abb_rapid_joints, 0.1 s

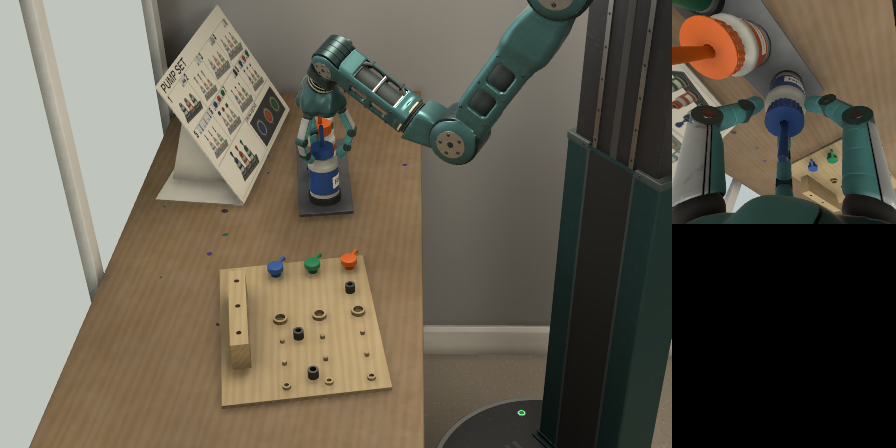R joints 58 23 98 -25 -85 -146, 288 -428 125, 2 -5 -100, 14 99 -4, 55, tips 0 -36 152, 31 18 153, -31 18 152. Torso joints 779. Base. Camera 1085 1072 1094, -40 -73 -56, -86 51 -5
MoveAbsJ [58.4,22.5,97.6,-24.7,-84.7,-145.5], vmax, fine, tool0;
g_MoveTo 55.4;
Set_thumb [0.0,-36.0,152.4];
Set_index [31.4,18.1,152.6];
Set_middle [-31.0,17.9,152.4];
Set_torso [778.9];
Set_base [0.0,0.0,0.0];

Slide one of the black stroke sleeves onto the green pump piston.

MoveAbsJ [58.3,23.9,100.1,-24.6,-88.3,-147.1], vmax, fine, tool0;
Set_thumb [0.0,-36.2,152.5];
Set_index [31.1,18.4,152.6];
Set_middle [-31.5,17.9,152.5];
Set_base [0.1,0.0,0.0];
